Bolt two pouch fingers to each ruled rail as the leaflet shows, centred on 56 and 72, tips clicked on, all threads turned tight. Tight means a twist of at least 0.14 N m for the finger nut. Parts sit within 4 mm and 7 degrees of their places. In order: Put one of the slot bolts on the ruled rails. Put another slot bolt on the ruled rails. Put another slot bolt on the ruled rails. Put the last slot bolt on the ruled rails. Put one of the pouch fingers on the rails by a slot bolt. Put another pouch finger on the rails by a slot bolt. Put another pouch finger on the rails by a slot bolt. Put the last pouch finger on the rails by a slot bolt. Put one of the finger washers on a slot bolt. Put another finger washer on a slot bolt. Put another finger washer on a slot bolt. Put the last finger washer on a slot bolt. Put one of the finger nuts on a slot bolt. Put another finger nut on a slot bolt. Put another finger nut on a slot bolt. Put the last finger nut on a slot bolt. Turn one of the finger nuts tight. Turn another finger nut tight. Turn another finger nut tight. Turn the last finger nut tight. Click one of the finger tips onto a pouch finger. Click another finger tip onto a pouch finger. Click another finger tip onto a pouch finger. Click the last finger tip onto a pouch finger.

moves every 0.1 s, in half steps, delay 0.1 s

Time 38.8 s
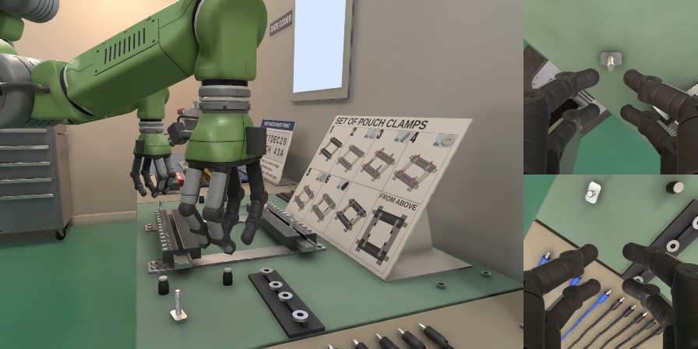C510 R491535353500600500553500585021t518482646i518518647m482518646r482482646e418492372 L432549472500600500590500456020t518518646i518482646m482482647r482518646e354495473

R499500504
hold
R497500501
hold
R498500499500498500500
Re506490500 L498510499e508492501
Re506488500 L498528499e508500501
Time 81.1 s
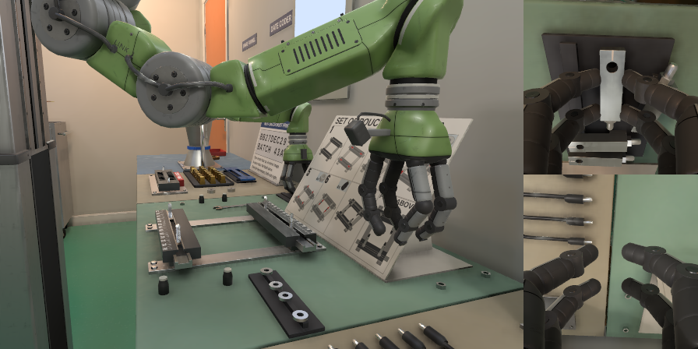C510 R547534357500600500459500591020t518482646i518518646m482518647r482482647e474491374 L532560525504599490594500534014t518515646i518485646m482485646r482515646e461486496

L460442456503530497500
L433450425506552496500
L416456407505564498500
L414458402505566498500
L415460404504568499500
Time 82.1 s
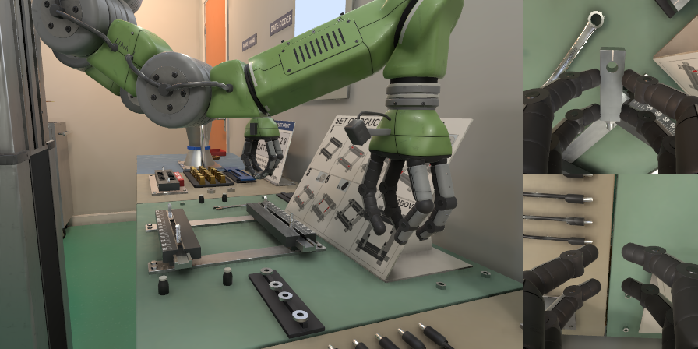C510 R547534357500600500459500591020t518482646i518518646m482518647r482482647e474491373 L502539489502600496587496450014t518515646i518485646m482485646r482515646e424487475

L470522392504568501500
L480528400502562501500
L487524421502548501500
L490516445500532500500
L493508472499518502500
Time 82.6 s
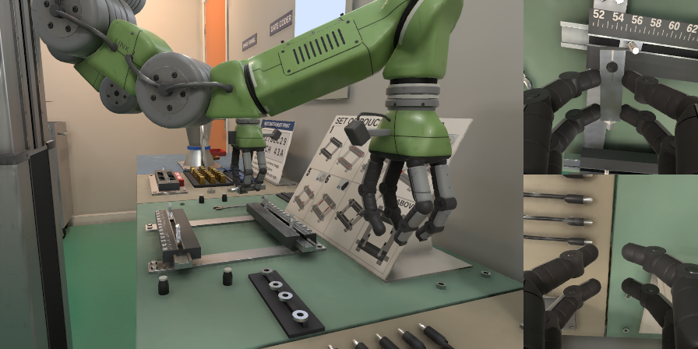C510 R547534357500600500459500591020t518482646i518518646m482518647r482482647e474491374 L494543462500600500543500410014t518515646i518486646m482485646r482515646e417488472

hold
hold
L497500501498500499500
hold
hold
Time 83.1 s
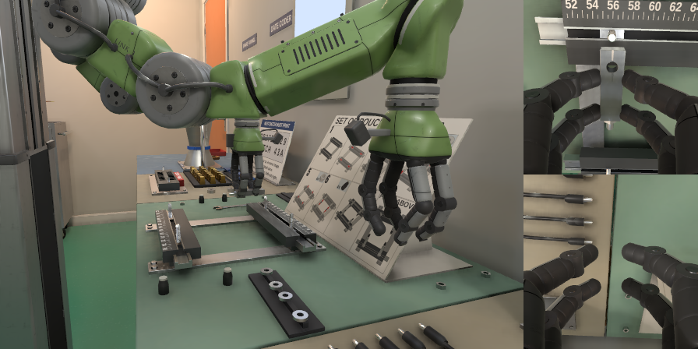C510 R547534357500600500459500591020t518482646i518518646m482518647r482482647e474491374 L493544456500600500533500406014t518515646i518485646m482485646r482515646e418488472

hold
L516498508501498498500
L531498513501498496500
L526498509
hold
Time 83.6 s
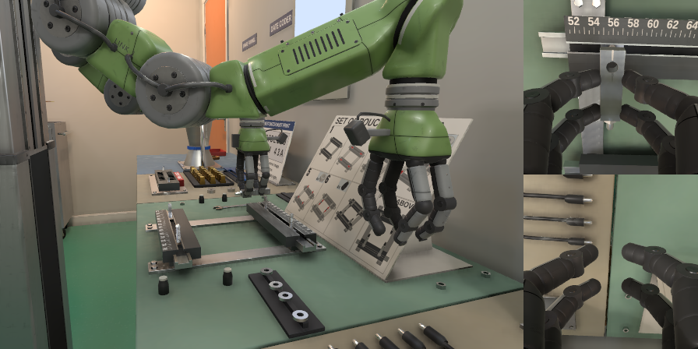C510 R547534357500600500459500591020t518482646i518518646m482518647r482482647e474491374 L497544458501600500534500406014t518515646i518485646m482485646r482515646e420488472

L497500501
L496500501501500498500
hold
L497498501
L497500501
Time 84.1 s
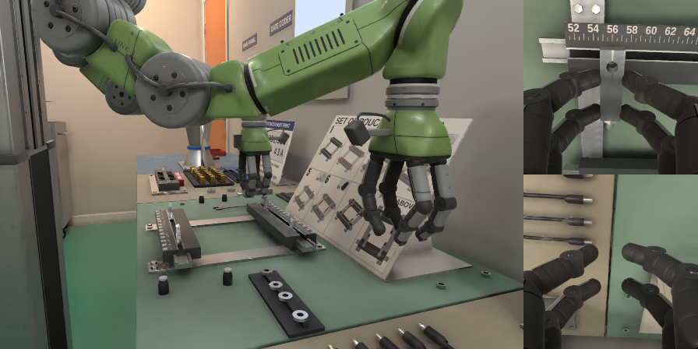C510 R547534357500600500459500591020t518482646i518518646m482518647r482482647e474491373 L498544458502600501534500406014t518515646i518485646m482485646r482515646e421489471

L497504501
L498510499
L498516499
L496522499
L496524499
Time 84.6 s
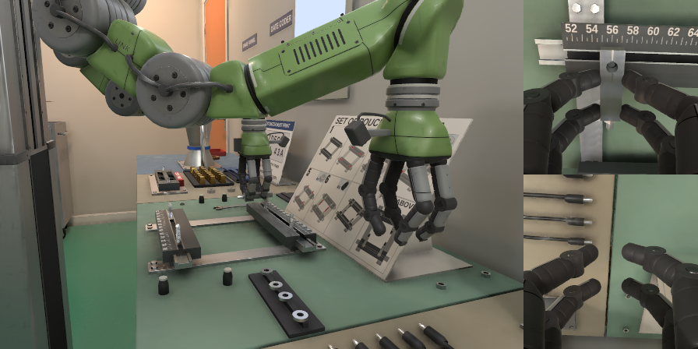C510 R547534357500600500459500591020t518482646i518518646m482518647r482482647e474491374 L498547458502600501534500406014t518515646i518485646m482485646r482515646e421489471

L499522497
L499518497
L498516499
hold
L497502501
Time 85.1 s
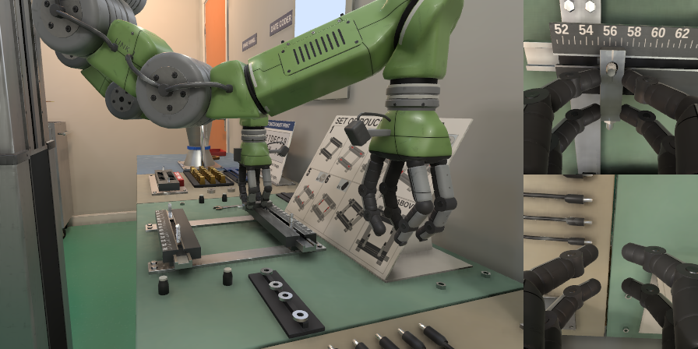C510 R547534357500600500459500591020t518482646i518518646m482518647r482482647e474491374 L498553457502600501534500406014t518515646i518485646m482485646r482515646e421491471

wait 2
Lt500489496i500516494m500516493r500483493
Lt500501500i500501500m500501500r500499500
Li500499500m500499500r500501500
Lt500501500i500499500m500499500r500501500
Lt500501499i500498499m500499499r500501499
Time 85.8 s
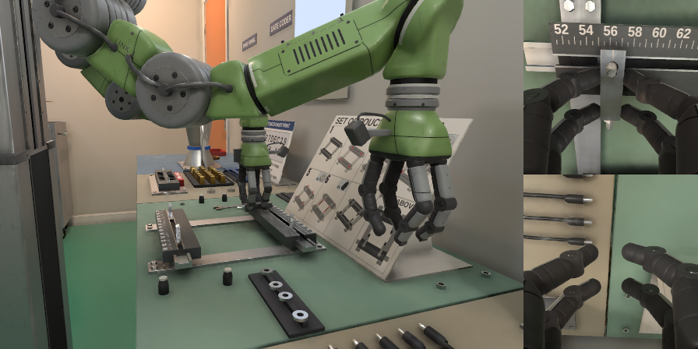C510 R547534357500600500459500591020t518482646i518518646m482518647r482482647e474491374 L498553457502600501534500406017t518517646i518484646m482484647r482516647e421492471

Lt500502500m500498500r500502500
Lt500507500i500493500m500492500r500507500
Lm500493500
Lt500504501
hold
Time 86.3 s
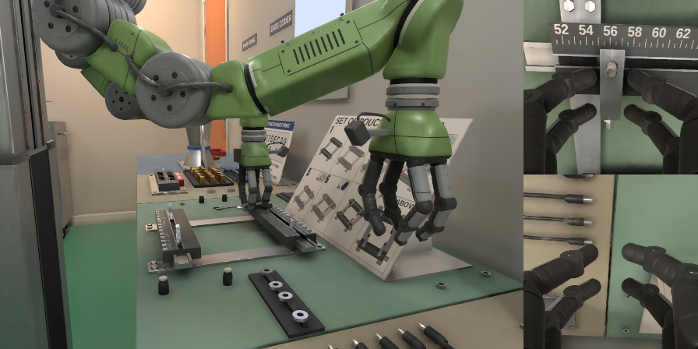C510 R547534357500600500459500591020t518482646i518518646m482518647r482482647e474491374 L498553457502600501534500406029t518523646i518478646m482477647r482522647e421492471

hold
hold
L497488501
L497470501
L497454501500492500500
L499444502500476500500
